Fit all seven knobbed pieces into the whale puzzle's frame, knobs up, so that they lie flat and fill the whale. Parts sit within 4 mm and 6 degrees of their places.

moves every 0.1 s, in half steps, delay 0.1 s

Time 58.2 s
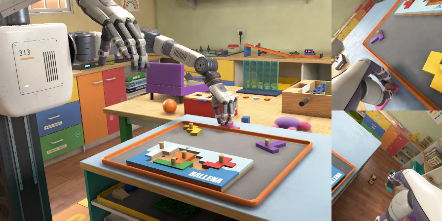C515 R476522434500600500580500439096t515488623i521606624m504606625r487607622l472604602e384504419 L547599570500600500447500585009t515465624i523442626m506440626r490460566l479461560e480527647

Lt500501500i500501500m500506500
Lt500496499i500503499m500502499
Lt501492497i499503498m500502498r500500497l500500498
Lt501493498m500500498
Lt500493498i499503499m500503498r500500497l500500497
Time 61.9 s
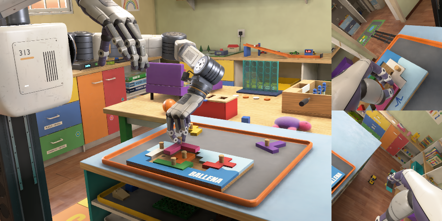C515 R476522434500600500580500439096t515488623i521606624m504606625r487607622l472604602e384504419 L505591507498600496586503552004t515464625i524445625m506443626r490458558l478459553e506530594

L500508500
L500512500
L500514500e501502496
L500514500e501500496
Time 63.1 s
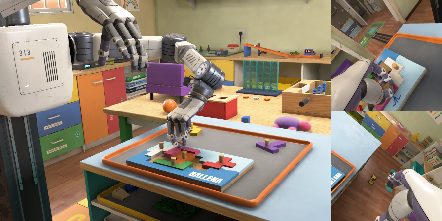C515 R476522434500600500580500439096t515488623i521606624m504606625r487607622l472604602e384504419 L505595507498600494586505551004t515464625i524445625m506443626r490458558l478459553e506531594

Lt500501500i500499500m500499500
Lt500503500i500497500m500497500
L500500500t500505500i500495500m500495500
Lt500508499i500489499m500491499r500502503l500500502
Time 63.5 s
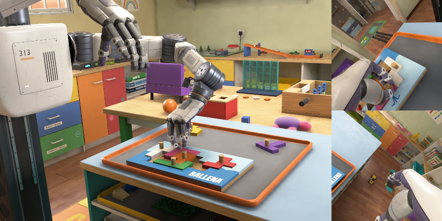C515 R476522434500600500580500439096t515488623i521606624m504606625r487607622l472604602e384504419 L505595507498600494586505552009t515466625i524443626m506441626r490458558l478459553e506532595

Lt500505500i500492500m500495500r500502504
Li500496500m500498500r500500502l501502503
Lr500500502l501502503
L500494500r500500502l501501504
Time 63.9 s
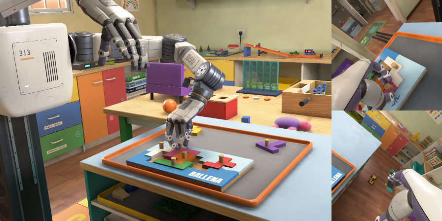C515 R476522434500600500580500439096t515488623i521606624m504606625r487607622l472604602e384504419 L505595507498600494586505552022t515472625i524435625m506435626r490459561l478461556e506532595

L500482500
L500470503r500500502
L500468507r500500502
L503470520
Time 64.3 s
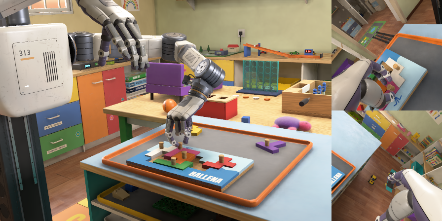C515 R476522434500600500580500439096t515488623i521606624m504606625r487607622l472604602e384504419 L505591508498600494586505552022t515472625i524435625m506435626r490459564l479461559e506530596

L509474536502502501500r500500502
L514480557503506500500
L517490576503508500500e490486552
L521496591503508500500
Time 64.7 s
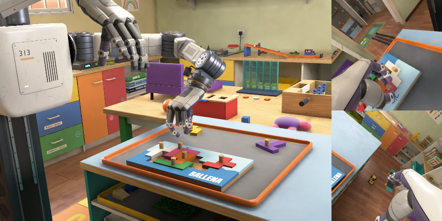C515 R476522434500600500580500439096t515488623i521606624m504606625r487607622l472604602e384504419 L507587514498600495586504550022t515472625i524435625m506435626r490459566l479461559e505528601

L520500596503508500500
L520500596504508498500
L521500594504508498500
L521500594503508500500
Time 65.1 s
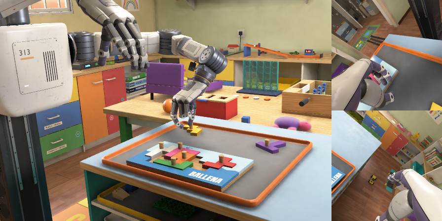C515 R476522434500600500580500439096t515488623i521606624m504606625r487607622l472604602e384504419 L511586533499600497589502545022t515472625i524435625m506435626r490459566l479461559e501527614

L522500597503508500500
L520502588503508500500e478490548
L515502572504506498500
L512506553503504500500
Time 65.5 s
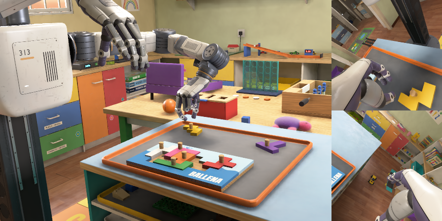C515 R476522434500600500580500439096t515488623i521606624m504606625r487607622l472604602e384504419 L515587552499600498592501540022t515472625i524435625m506435626r490459566l479461559e496527626

L508512537503504500500
L505520523
L502524511
L500520503
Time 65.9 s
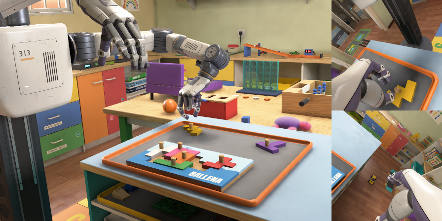C515 R476522434500600500580500439096t515488623i521606624m504606625r487607622l472604602e384504419 L517589561500600500593500538022t515472625i524435625m506435626r490459566l479461559e494527630

L500510500
hold
hold
L502510501
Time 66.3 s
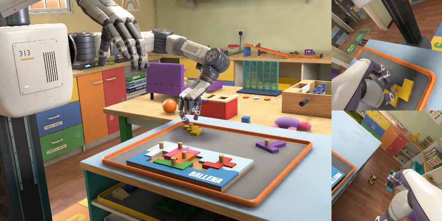C515 R476522434500600500580500439096t515488623i521606624m504606625r487607622l472604602e384504419 L517591561500600500593500538022t515472625i524435625m506435626r490459566l479461559e494527629

L502522501t500498499m500501499
L502528501t500493499i499502500m500503499r500500499l500500499
L500528500t500495500i500505500m500505500r500501500l500500501
L500522500i500505500l500500501
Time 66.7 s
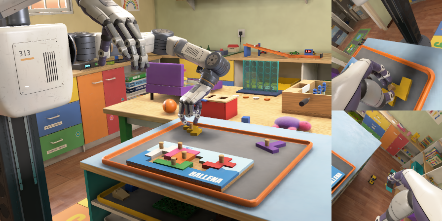C515 R476522434500600500580500439096t515488623i521606624m504606625r487607622l472604602e384504419 L518596561500600500593500538014t515467624i524437625m506438625r490460566l478461559e495529629

L500514500t500497500i500505500m500504500
Lt500496500i500505500m500505500
Lt500496500i500505500m500505500
L500500500t500501500i500506500m500505500
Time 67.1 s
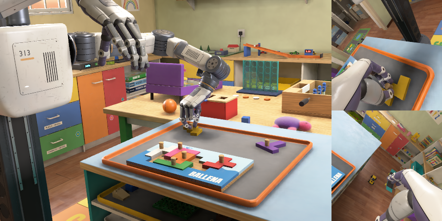C515 R476522434500600500580500439096t515488623i521606624m504606625r487607622l472604602e384504419 L518598561500600500593500538007t515464625i524443626m506443626r490460566l478461560e495529628

Lt500497499i499502499m500501499l501500499
Lt501492497i499502498m500501498r500500497l501500497
hold
Lt501492498i499503499m500503499r500500497l501500497
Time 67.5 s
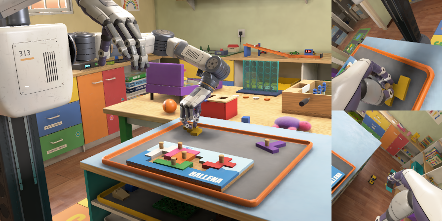C515 R476522434500600500580500439096t515488623i521606624m504606625r487607622l472604602e384504419 L518598561500600500593500538005t515464624i524443625m506443625r490460565l479461558e495529628

L500492500i499505499m500504499r500500497l501500497
L500480500t500494499r500500497
L500464497500498500500r500499497l500499498
L499448494500494500500
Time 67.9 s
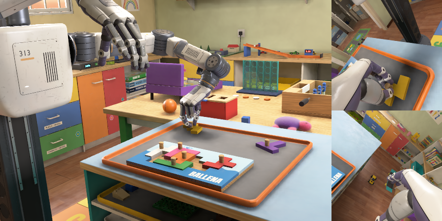C515 R476522434500600500580500439096t515488623i521606624m504606625r487607622l472604602e384504419 L518594561500600500592500538005t515464625i524444626m506444625r490460561l479461555e494528629

L500442486500484500500
L501450471500470500500i499504499r500499499l500499499
L501468454500452500500e497486508
L500482438500436500500
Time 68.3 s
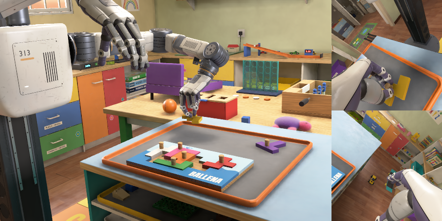C515 R476522434500600500580500439096t515488623i521606624m504606625r487607622l472604602e384504419 L518585556500600500583500556005t515464625i524444626m506444625r490459559l478459553e493526631

L500492428500424500500r500499499
L501498427500420500500
L502500425500420500500
L500500424498418499500
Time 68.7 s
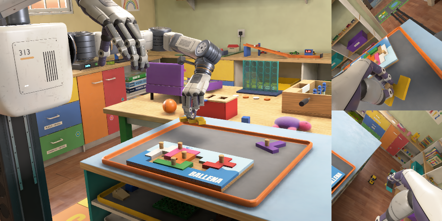C515 R476522434500600500580500439096t515488623i521606624m504606625r487607622l472604602e384504419 L518584541500600501542499591005t515464625i524444626m506444625r490458558l479459553e493525632

L499500426498422499500
Re500500500 L498500427498424499500e510486483
L499500430498426499500
L500500431498428499500
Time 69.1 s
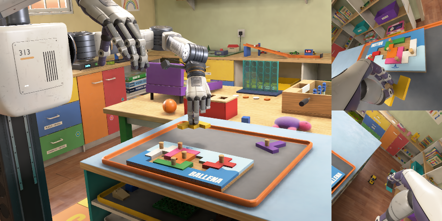C515 R476522434500600500580500439096t515488623i521606624m504606625r487607622l472604602e384504419 L518584527499600501490499600005t515464625i524444626m506444625r490458558l479459553e495523628

L500500431498428499500
L501500430500426497500e533510433
L500500424500422497500
L500502424500420497500
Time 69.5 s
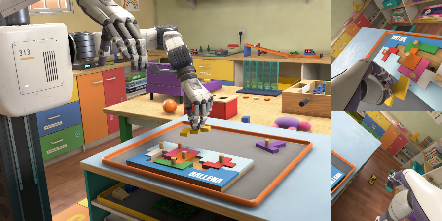C515 R476522434500600500580500439096t515488623i521606624m504606625r487607622l472604602e384504419 L518584515499600500448499585005t515464625i524444626m506444625r490458558l479459553e499523620

L502500422500420497500
L502500422501418498500
L502500422501418498500e518500355
L500502424501420498500e504502353
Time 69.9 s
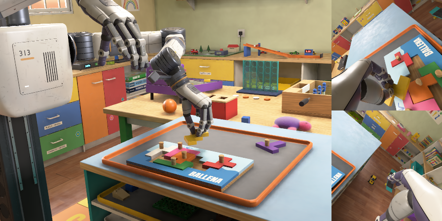C515 R476522434500600500580500439096t515488623i521606624m504606625r487607622l472604602e384504419 L518584499499600499410499544005t515464625i524444626m506444625r490458558l479459553e506525597

L499500426501422498500e493500352
L498502434503430500500e484498368
L498504447501444498500e480498394
L500514463501460498500
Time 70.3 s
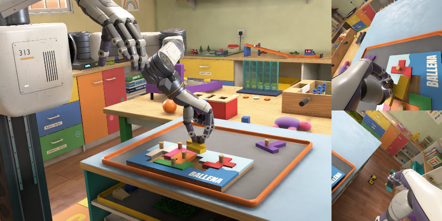C515 R476522434500600500580500439096t515488623i521606624m504606625r487607622l472604602e384504419 L518584484499600500400499490005t515464625i524444626m506444625r490458558l479459553e504525564

L499524477501474498500
L500532490501486498500
L501534496
L501524498
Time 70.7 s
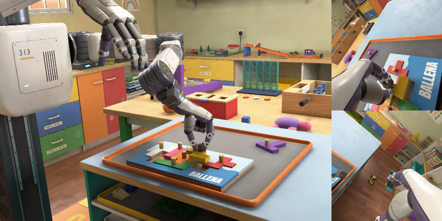C515 R476522434500600500580500439096t515488623i521606624m504606625r487607622l472604602e384504419 L518589481500600500402500478005t515464625i524444626m506444625r490458558l479459553e502528558

hold
hold
hold
L497502500
L496504499
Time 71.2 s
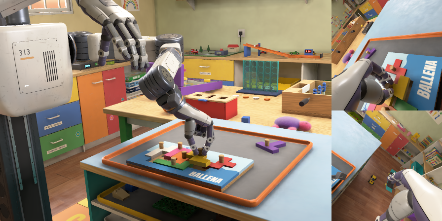C515 R476522434500600500580500439096t515488623i521606624m504606625r487607622l472604602e384504419 L518591481501600500402501478005t515464625i524444626m506444625r490458558l479459553e502529557

L497508498
L497512498
L498516499
L500516500
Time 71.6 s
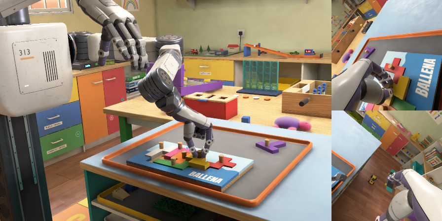C515 R476522434500600500580500439096t515488623i521606624m504606625r487607622l472604602e384504419 L517593480500600500402500478005t515464625i524444626m506444625r490458558l479459553e502530556

L502510501
hold
hold
L500500500
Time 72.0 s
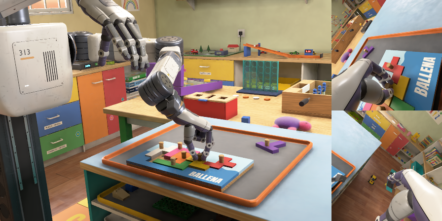C515 R476522434500600500580500439096t515488623i521606624m504606625r487607622l472604602e384504419 L517595480500600500402500478005t515464625i524444626m506444625r490458558l479459553e501532556

hold
hold
L498502499499498502500
L498502499499496502500t501496499i499502499m500501500
L500504500t501500500i500501500m500501500
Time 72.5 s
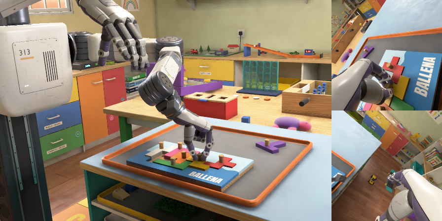C515 R476522434500600500580500439096t515488623i521606624m504606625r487607622l472604602e384504419 L517595480500600500403500477005t515464625i524444626m506444625r490458558l479459553e501532556

Lt500502500i500498500m500498500
Lt500504500i500496500m500496500
Lt500508500i500490500m500491500r500500502l500500501
Li500492500l500502503
